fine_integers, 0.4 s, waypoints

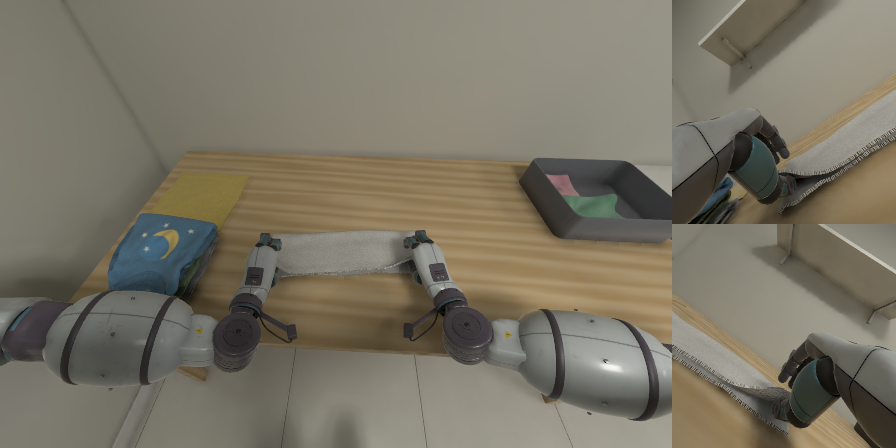R 604 -207 822, 71 2 -71, 70 10 70, 30, tips 22 33 153, 30 83 155, 6 83 154. L 594 166 824, 71 3 -71, -71 3 -70, 31, tips 21 -32 153, 30 -83 154, 6 -84 154. Base. Head 0 49. Camera 212 0 1395, 66 0 -75, 0 -100 0
60358,-20706,82218,16580,18471,7071,3040,2166,3259,15301,2997,8344,15457,558,8336,15443,59434,16594,82367,-17293,17665,-6804,3075,2137,-3244,15295,2975,-8344,15413,586,-8374,15409,0,0,0,-12,8507

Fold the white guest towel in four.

60274,-20705,82494,16580,18468,7074,3047,2137,3209,15350,3008,8341,15446,554,8337,15465,59378,16527,82631,-17290,17664,-6806,3094,2126,-3229,15290,2951,-8407,15417,587,-8367,15436,-9,-14,0,-17,8507
